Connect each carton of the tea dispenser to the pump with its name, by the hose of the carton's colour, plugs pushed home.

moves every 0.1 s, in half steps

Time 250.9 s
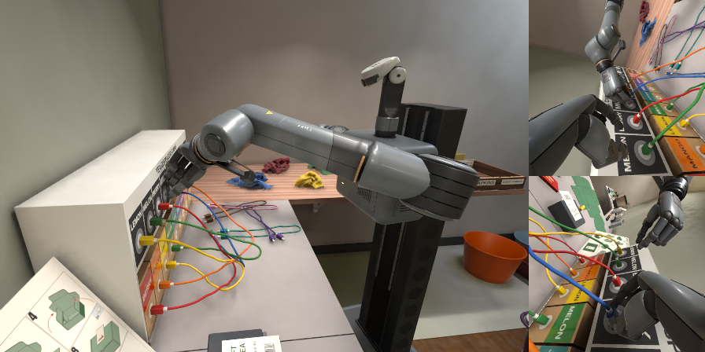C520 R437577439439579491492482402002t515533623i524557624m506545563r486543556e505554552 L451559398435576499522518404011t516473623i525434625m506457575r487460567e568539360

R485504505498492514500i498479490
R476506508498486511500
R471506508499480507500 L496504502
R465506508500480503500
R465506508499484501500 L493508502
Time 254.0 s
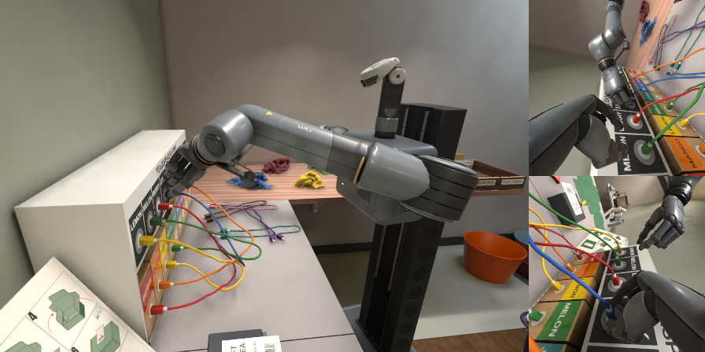C520 R436577439433573490494481402013t517526624i525566625m506544574r487540566e506554554 L451559398435576499522518404011t516473623i525434625m506457575r487460567e568539360

R516494507
R530488512500502500500
R542486517499504501500
R556488528499514501500
R569492540497528503500e501496501
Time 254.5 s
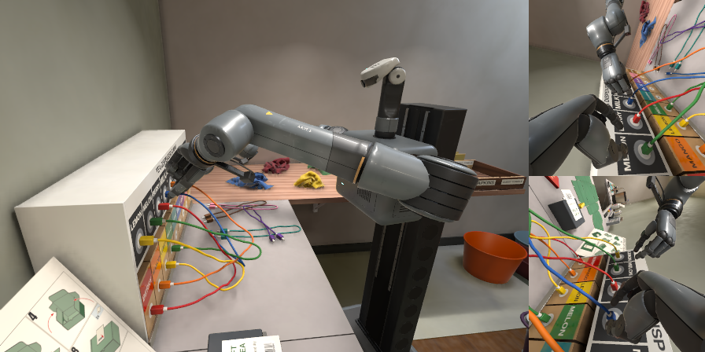C520 R447574443431572494487480403013t517526624i525566625m506543575r487540567e508554559 L451559398435576499522518404011t516473623i525434625m506457575r487460567e568540360

R577504552497540503500 L499502504
R575520567496546504500
R565536577497548506500
R548550583499550504500
R531564584499548501500
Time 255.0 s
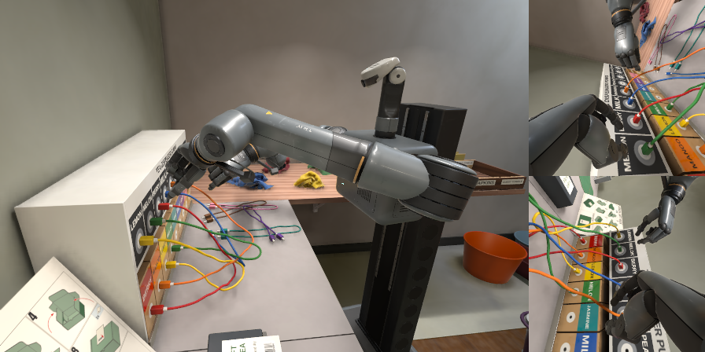C520 R464581462431569521450476417013t517526624i525566625m506543575r487540567e513557568 L451559398435576499522518404011t516473623i525434625m506457575r487460567e568539360

R516574580500546500500
R503586571501546499500e475538460
R495598555501546499500e465548440
R487608532503546497500e456560418
R483612506503544497500e452568398
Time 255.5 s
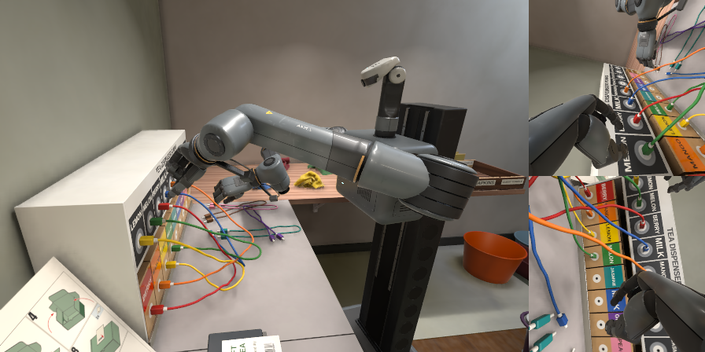C520 R465602477445570545423476441013t517526624i525566625m506543575r487540567e511568565 L451559398435576499522518404011t516473623i525434625m506457575r487460567e568539360

R478610491503540494500e458570387 L500504500
R473604488503538494500e469566389
R470592497501530496500e481552409 L499502504
R472572507501516499500 L499502507
R478546512
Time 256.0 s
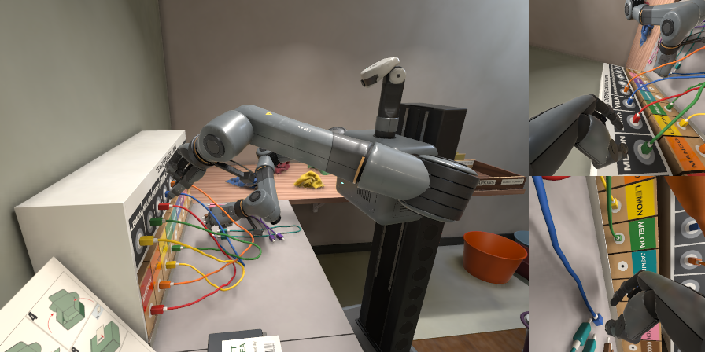C520 R458628475463571560408481466013t517526624i525566625m506543575r487540567e507582548 L451559398435576499522518404011t516473623i525434625m506457575r487460567e568539360

R488526510
hold
R499504501
hold
hold
hold
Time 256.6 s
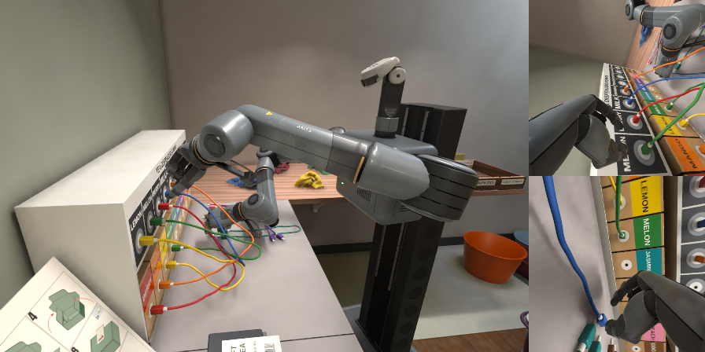C520 R457630476463571560408481466013t517526624i525566625m506543575r487540567e507583548 L451559398435576499522518404011t516473623i525434625m506457575r487460567e568539360

R492512517
R484524529
R483530533
R484528529497500500500
R489524520
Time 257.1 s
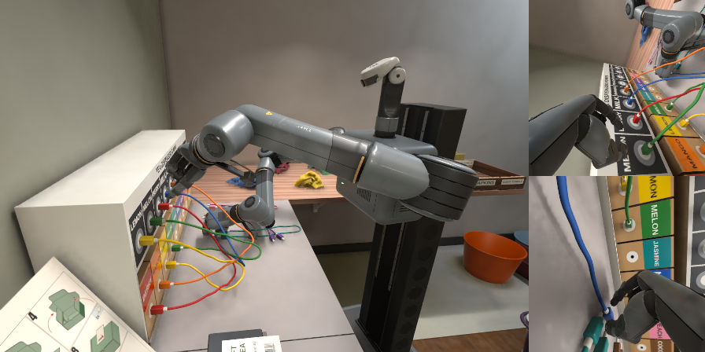C520 R454635481463571560408480466013t517526624i525566625m506543575r487540567e509583552 L451559398435576499522518404011t516473623i525434625m506457575r487460567e568539360

R495522512
R499516504
hold
hold
hold
Rt502500500
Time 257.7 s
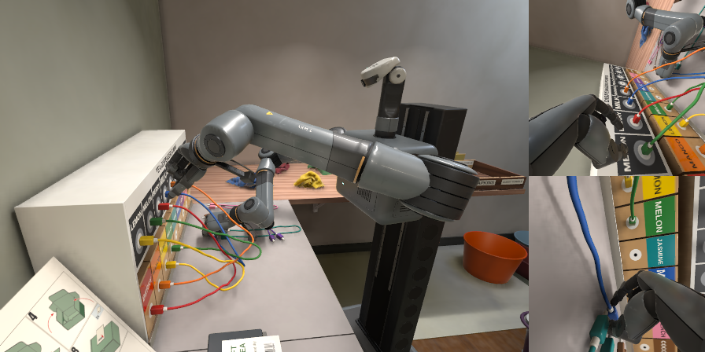C520 R454637482463571559408480466012t515526623i525566625m506543575r487540567e509584553 L451559398435576499522518404011t516473623i525434625m506457575r487460567e568539360

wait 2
Rt502505500i500494500
Rt501505500
Ri499494500
Rt501504500i499493499
Rt501504500
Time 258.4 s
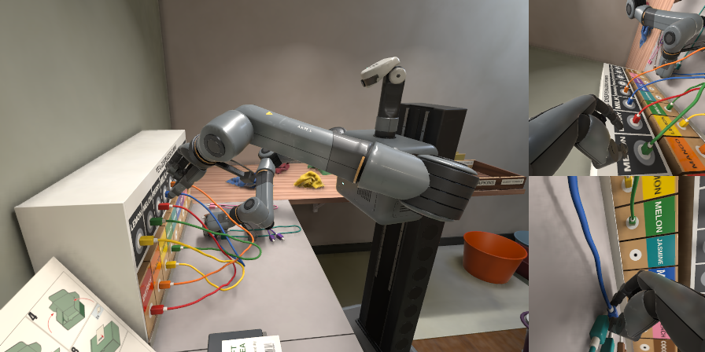C520 R454637482463571559408480466005t516531624i525561626m506543575r487540567e509584553 L451559398435576499522518404011t516473623i525434625m506457575r487460567e568539360

Rt501501500i500496499
Rt501507498i499491497m500500499r500500499
Rt502514495i499485494m500500497r500500497
Rt502518494i498481492
Rm500500497r500500497
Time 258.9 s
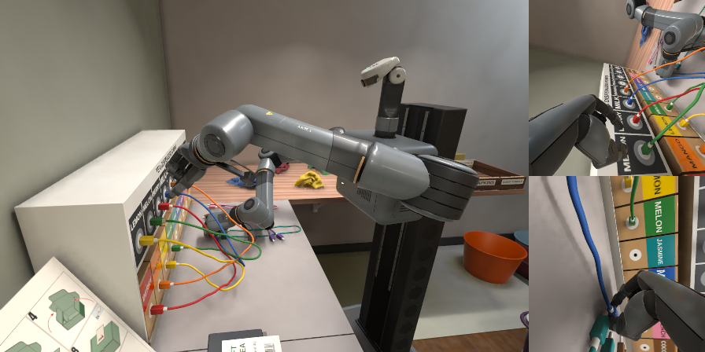C520 R453637482462571559408480466002t516532623i525559625m506544573r487540565e509584553 L451559398435576499522518404011t516473623i525434625m506457575r487460567e568539360

Rt503517494i498481492m500500497r500500497
Rm500500497r500500497
Rt505517494m500500497r500500497
hold
Rt505517495m500500497r500501497
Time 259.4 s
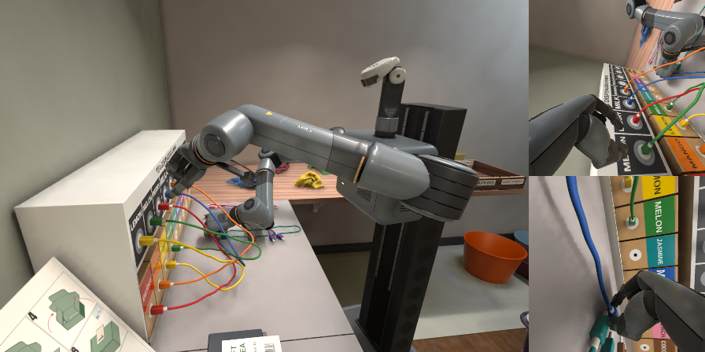C520 R454637482462571559408480466001t515533623i524558625m506544568r487540560e509584553 L451559398435576499522518404011t516473623i525434625m506457575r487460567e568539360

hold
Rm500500497r500501498
hold
hold
R502486504m500501498r500501499
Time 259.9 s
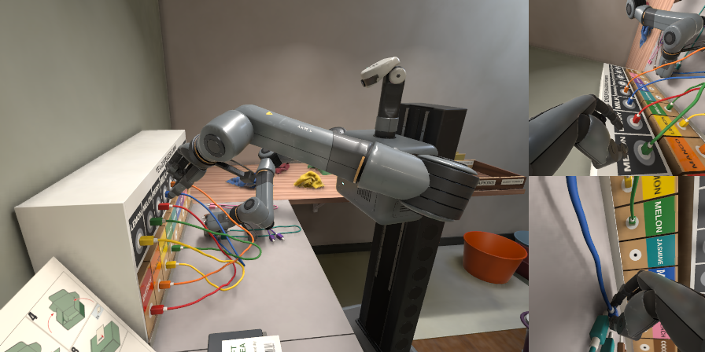C520 R454637482463571559408480466001t515533623i524558625m506544565r487542557e509584553 L451559398435576499522518404011t516473623i525434625m506457575r487460567e568539360

R506466505501498499500e487480485
R519446509503486494500t505515496i499484494m500501499
R536436514504474487500t504509497i499490496
R559436519505466483500t504508498i499492497
R575442526505460483500t504510497i499490496
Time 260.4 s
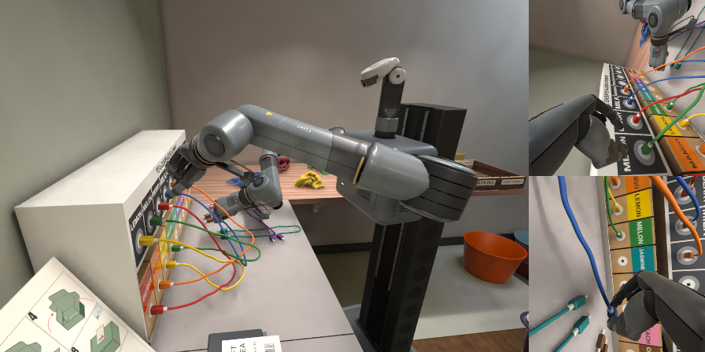C520 R464622485457573554416490447003t516532623i524558625m506545563r486543556e512574564 L451559398435576499522518404011t516473623i525434625m506457575r487460567e568539360

R583448528505456483500t503513497i499488496e527448553
R582456524504456484500t503514496i499486495e531454548
R558472511501464487500t503516495i499484494e526516527
R528488505500476494500t503517494i499482493e523592508
R514498494498480496500t503518494i498482492e525656482 L499502501
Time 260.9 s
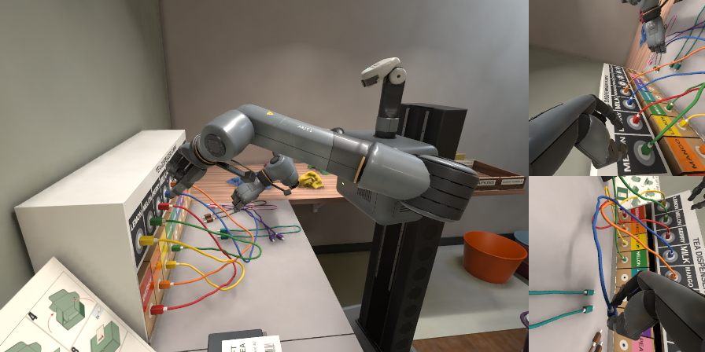C520 R479613487449576541436499423003t516532623i524558625m506545563r486543556e525572581 L452559398435576499522518404011t516473623i525434625m506457575r487460567e568540360

R509498503497484497500e548696460
R508494512499486499500e566704435 L499502504
R506494517499486499500e573684410
R486504512497480500500e554624422
R455518502492468503500e524546468
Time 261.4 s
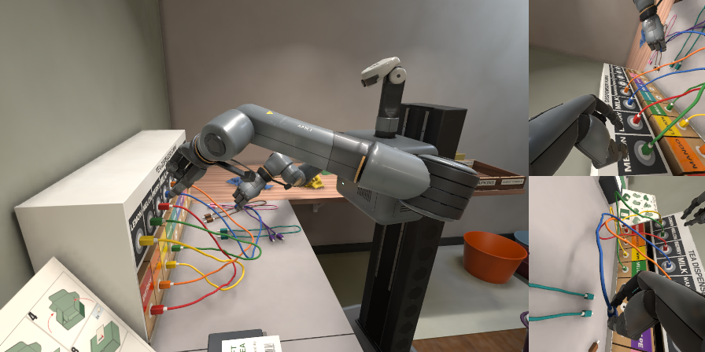C520 R478612488444578529452497412002t516533623i524558625m506545563r486543556e547614573 L452559398435576499522518404011t516473623i525434625m506457575r487460567e568539360

R426526494489462506500e491500495
R411530493489468509500
R402532491489476509500
R400534487488482510500
R403532486488484510500
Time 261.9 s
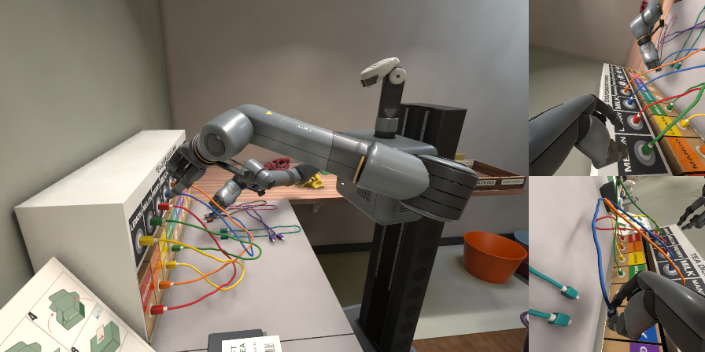C520 R454619484434575506474485404002t515533623i524558625m506545563r486543556e546612574 L451559398435576499522518404011t516473623i525434625m506457575r487460567e568539360

R409530489489486509500 L499504501
R423526491
R440520494497496503500 L499502504
R460512496
R480508501
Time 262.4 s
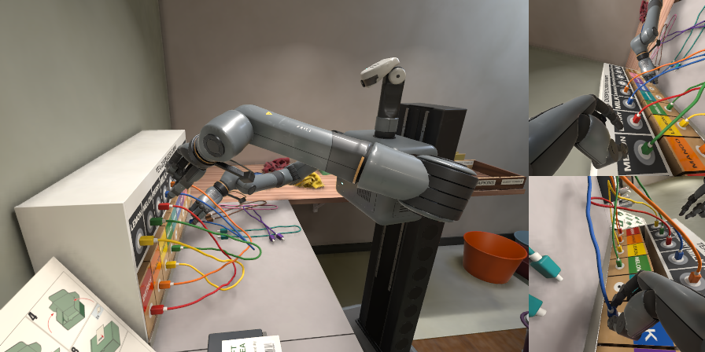C520 R438624481431572500480481404002t515533623i524558625m506545563r486543556e537610569 L451559398435576499522518404011t516473623i525434625m506457575r487460567e568539360

R492506503t504513496i499488495
R497504503t504508498i499492498
Ri499492497
hold
Rt501508498
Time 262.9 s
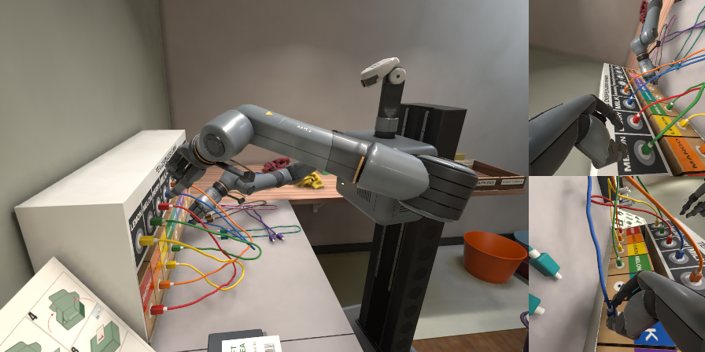C520 R438624481431572500480481404003t517532623i525559625m506545563r486543556e537610569 L451559398435576499522518404011t516473623i525434625m506457575r487460567e568539360

hold
hold
R497504503500494500500
R493504504500484503500
R489502506500478503500
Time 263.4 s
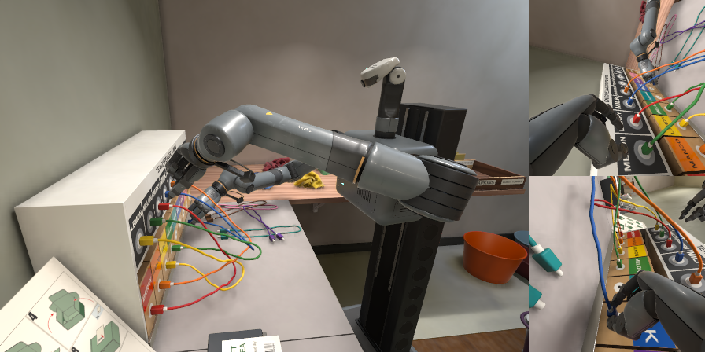C520 R437624481430571495488481403003t517532624i525559625m506545563r486543556e536608570 L451559398435576499522518404011t516473623i525434625m506457575r487460567e568539360

R487502505500476503500t502510497i499490497
R487502505499482501500
R486504503t501509497i499491497
R486504501
R486504501
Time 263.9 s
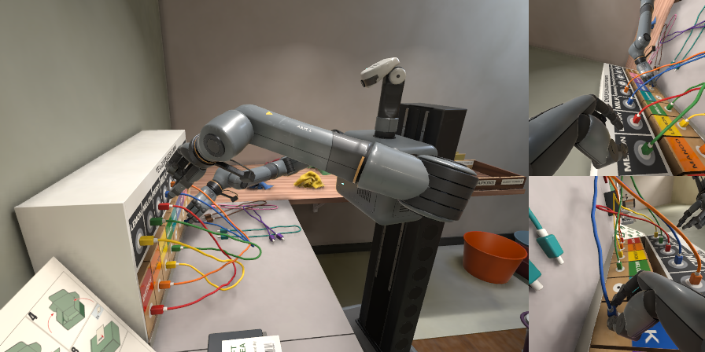C520 R434624481430571488497480402003t516532623i525559625m506545563r486543556e532601573 L451559398435576499522518404011t516473623i525434625m506457575r487460567e568539360

R487504502t502508498
R487502502
Rt502510498i499491497
R492504503t501512497i499489496
Rt501514496i499487495
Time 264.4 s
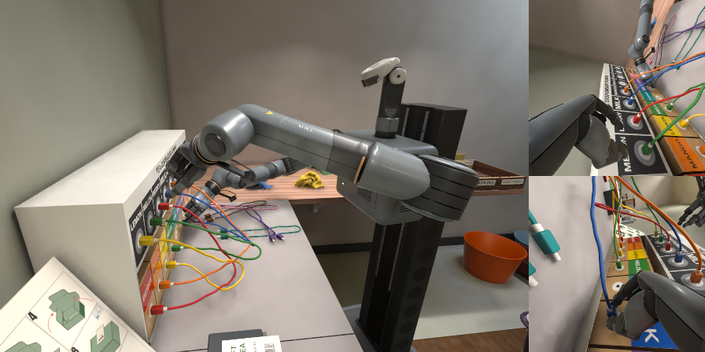C520 R432624480430571488498480402003t517532623i524558625m506545563r486543556e531600572 L452559398435576499522518404011t516473623i525434625m506457575r487460567e568539360

Rt501515495i499486494
Rt502517494i499484493
Rt502519494i498483493
L499504501
R493504502t503523491i498478490
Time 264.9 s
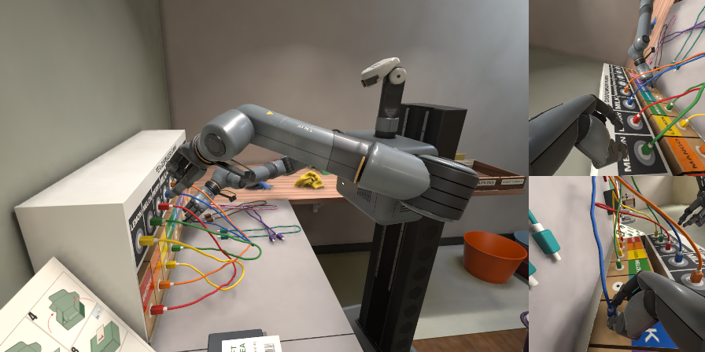C520 R432624480431571488497480402002t516533623i524558625m506545563r486543556e531600572 L452559398435576499522518404011t516473623i525434625m506457575r487460567e568539360

R490504502t503524491i498477489
R483506503500494500500
R476506505500486500500
R471504508499480501500
R465504508499480501500i498476488
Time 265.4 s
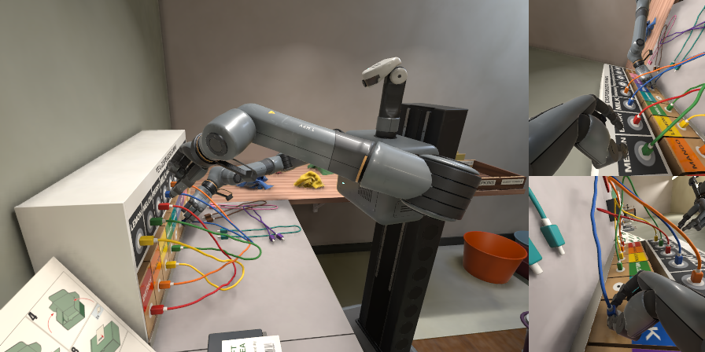C520 R431624481432571482506480402002t517533623i524558625m506545563r486543556e528595573 L452558398435576499522518404011t516473623i525434625m506457575r487460567e568540360

R462506508500482503500
R459506509500486503500
R465508508500492500500
hold
R478508506500510503500
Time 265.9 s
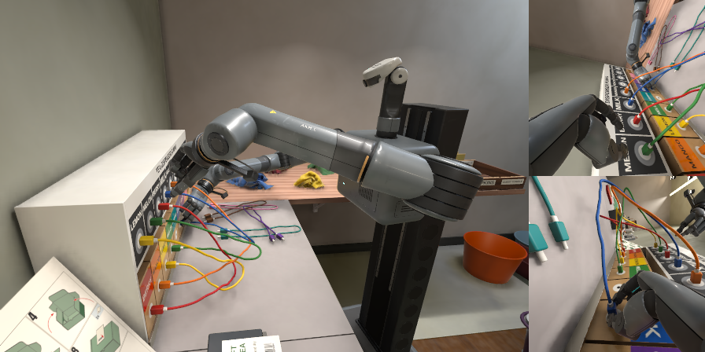C520 R429624481435572475516481403001t519535622i525561625m506545563r486543556e525593571 L453558398435576499522518404011t516473623i525434625m506457575r487460567e569540360

R492508503500524503500 L489508503
R501506501500528503500
R506504500499522501500
R507502501499514501500 L496504504
hold
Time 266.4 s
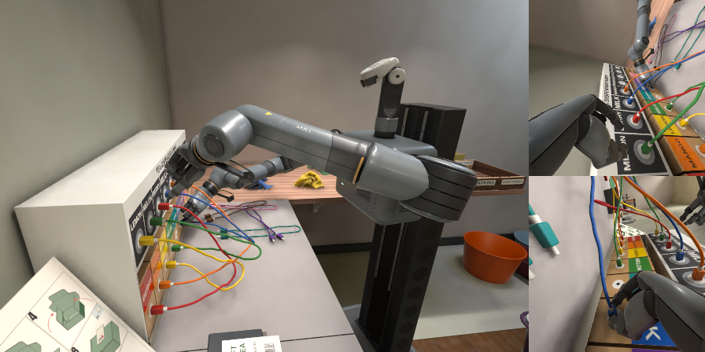C520 R430624480431571487498481402001t515534623i525558625m506545563r486543556e528597573 L451559398435576499522518404011t516473623i525434625m506457575r487460567e568540360

Rt506523491i498476489 L500500506
hold
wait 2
R499500504500500500500
hold
R500500506t507523491 L500502503
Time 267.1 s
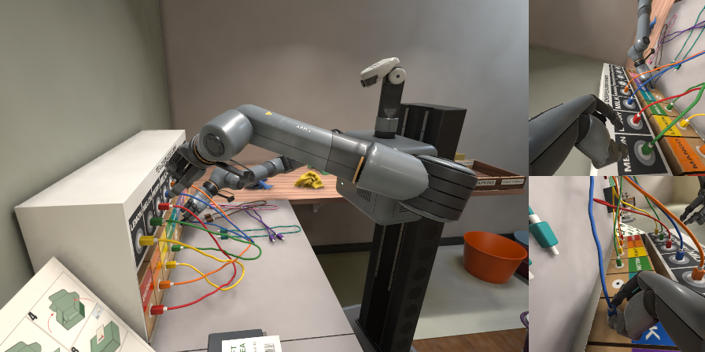C520 R430624480430571488497480402001t515534623i525559625m506545563r486543556e529597573 L451559398435576499522518404011t516473623i525434625m506457575r487460567e568539360

hold
Rt506519493i498480491 L503504503500502500500
Rt502507498i499492497 L523514505500506497500
Rt500499500i500501500 L547530503503512494500
Rt500499500 L567544502504518493500
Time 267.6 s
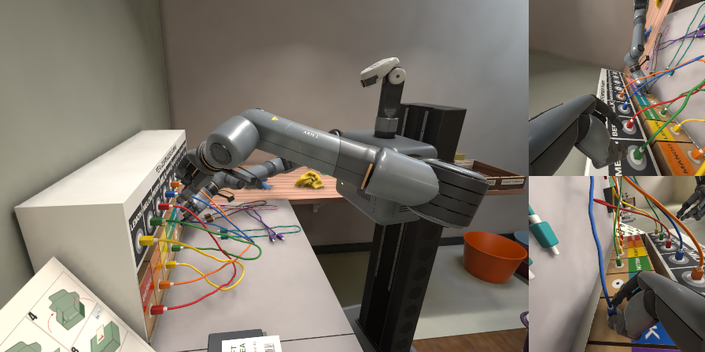C520 R430624481430570488497480402003t515533623i525561626m506545563r486543556e529597573 L458563398437577504516518403011t516473623i525434625m506457575r487460567e571541358

R502500504t500498500i500501500 L579554500503522491500
R512498505t500497500i500501499 L586558501502522489500e575512472
R524492506t500495500i500504499m500500501r500500501 L591560502501522487500e574508476
R537486513500498497500t501495500i501505499m500499505r500499505 L592560504498520487500
R543478518503498494500t501496501i500505500m500500506 L591560502498518487500
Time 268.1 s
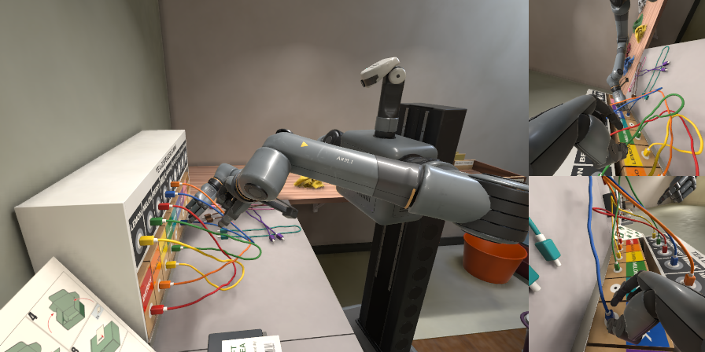C520 R436621482431571488497481402011t516528623i525566625m506544566r487542559e532597576 L481579398446583515500518402011t516473623i525434625m506457575r487460567e586544352

R553474531508496488500i500502500m500500506r500499505 L589560504497518486500
R561466543513492480500m500500506r500499505 L589560504494518486500
R567466560516486474500i500499500m500500505r500499505 L586560504494516486500
R569468573519482471500m500500504 L584556504492514488500
R572472578519476471500e515422531 L572550504491510489500
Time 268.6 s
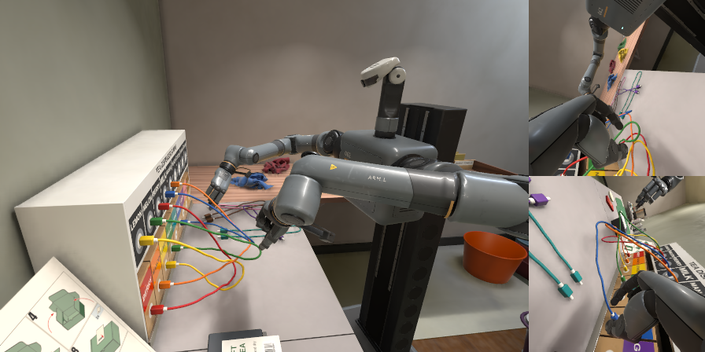C520 R452613494444582492504493400013t516526624i525567625m506544574r487540566e538579589 L503592398456588518488514402011t516473623i525434625m506457575r487460567e601543351

R572474578519470471500e519438523 L557540504491508489500
R575478578517464472500e519448515 L530524503
R575480578518460475500e517448514 L509510503
R574484579518458475500 Le516496504
R575486581516456477500
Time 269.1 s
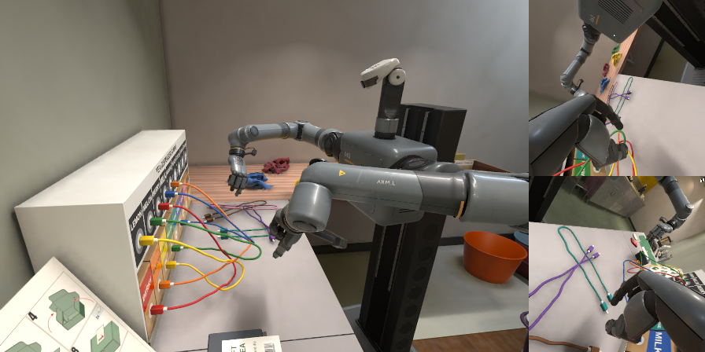C520 R473607513466594493535506407013t516526624i525567625m506544575r487541566e547563595 L511598398461591516485511402011t516473623i525434625m506457575r487460567e605542351

R572486584515454478500
R572494587512454478500
R571494585512452481500
R571496585512450481500
R567496581512448481500
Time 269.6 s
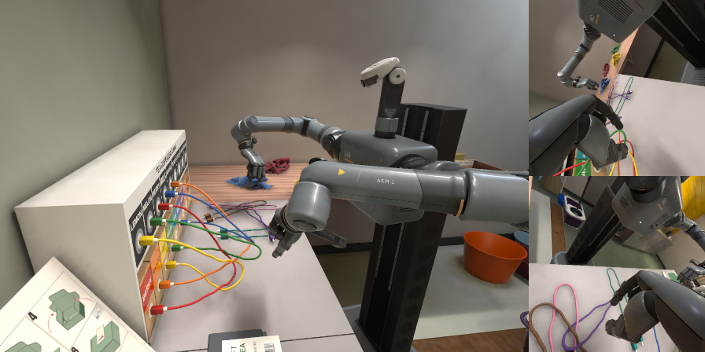C520 R494604536486599495575507434013t516526624i525567625m506544575r487541566e555558598 L511598398461591516485511402011t516473623i525434625m506457575r487460567e605541351

R561498573512448481500
R552500562511450483500e497478497
R540500548508454486500e497452494
R527500530504468490500e491450492
R512502514503486494500e488466492
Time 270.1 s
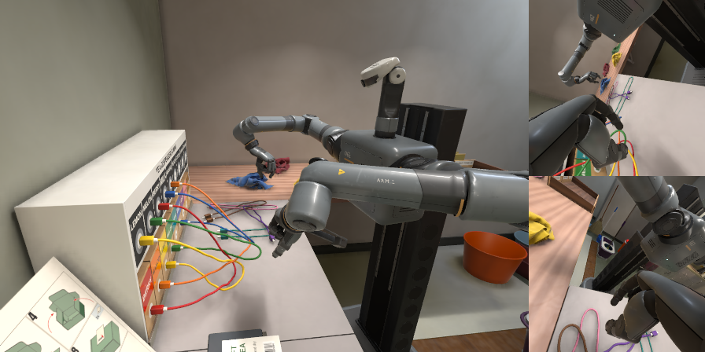C520 R505603548499600499594501465013t516526624i525567625m506544575r487541566e557556598 L511598398461591516485511402011t516473623i525434625m506457575r487460567e605541351

R503502506e490476493
hold
R499502504500498500500
hold
hold
hold
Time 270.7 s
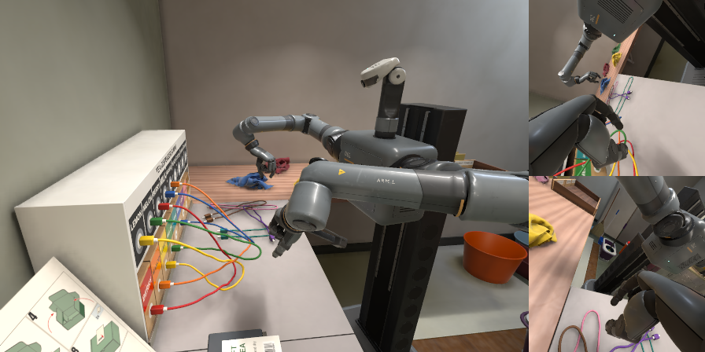C520 R506603549500600500595500468013t516526624i525567625m506544575r487541566e557555598 L511598398461591516485511402011t516473623i525434625m506457575r487460567e605541351

hold
hold
R499502501
L499504501
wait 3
Rt500499500i500501501
Rt500492501i501510502
Rt500478502i502523502
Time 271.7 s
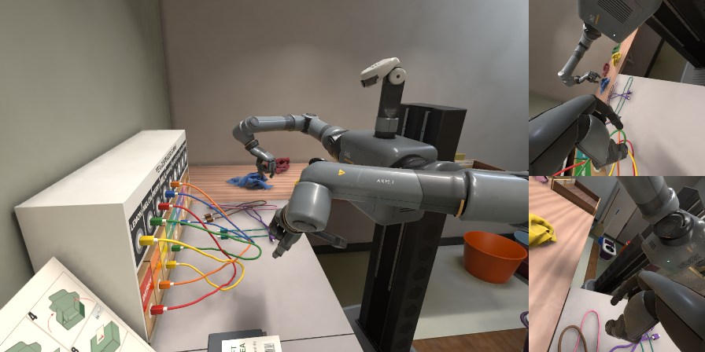C520 R505603548500600500595500467016t516524624i526570626m506544575r487541566e556555598 L511598398461591516485511402011t516473623i525434625m506457575r487460567e605541351

Rt501469500i503529500
Rt501471497i503527496
Rt501481496
hold
hold
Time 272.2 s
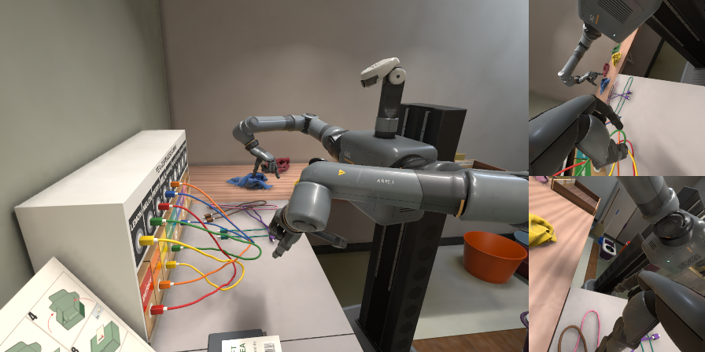C520 R505603548500600500595500467066t517490623i528600625m506544575r487541566e556555598 L511598398461591516485511402011t516473623i525434625m506457575r487460567e605541351

hold
hold
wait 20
R502526510501492501500t500511502i500497500e488460489
R503552517501482501500t499516501i499492500e488444486
R505572524501474501500t500516497i499491499e487446485
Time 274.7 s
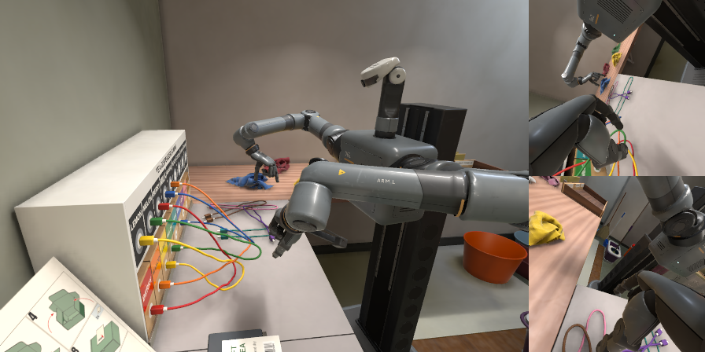C520 R506608550500600501596501473057t517497624i528596627m506544575r487541566e556551597 L511598398461591516485511402011t516473623i525434625m506457575r487460567e605541351

R504582528501472501500t500511492e480460484
R502586530500476500500t501511486i500494493e483500495
R501584525497480500500t500511487i499490486e487542505
R501574517496486499500t500511492i500489485
R499556510t499511497i499490490
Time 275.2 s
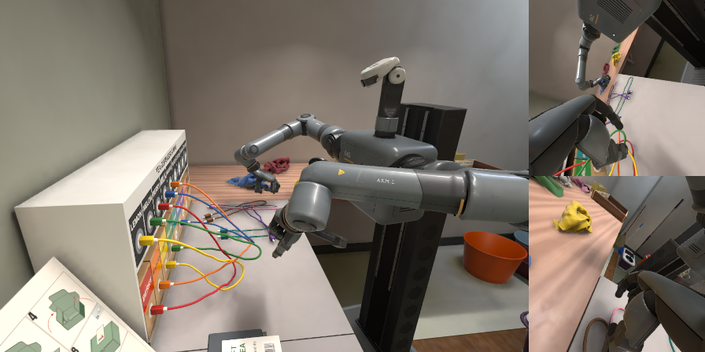C520 R507630556500600499600500494026t517518608i527578611m506544575r487541566e553556597 L511598398461591516485511402011t516473623i525434625m506457575r487460567e605541351

R499534504t500511499i499489496
R499516501t500510500i499489500
Rt500506500i499491500
Rt500498499i500499499m500500499 L499502504
Rt500493500i500498500m500499500
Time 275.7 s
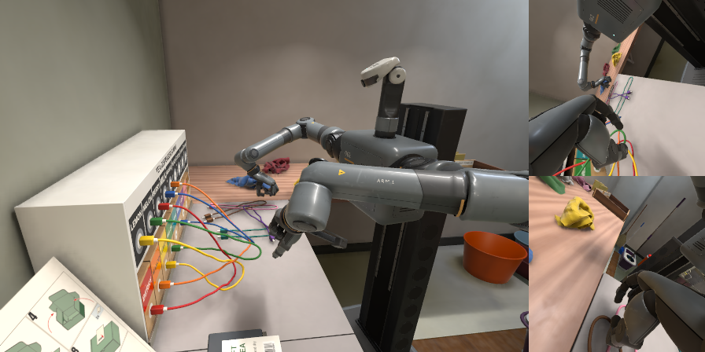C520 R507633556500600500600500494012t517527607i526566608m506544574r487541566e553560597 L511598398461591516485511402011t516473623i525434625m506457575r487460567e605541351

Rt500498500i500496500
Rt500502500
Rt500504500
Rt500505500
R499506504t501504498i500496498m500500499r500500499
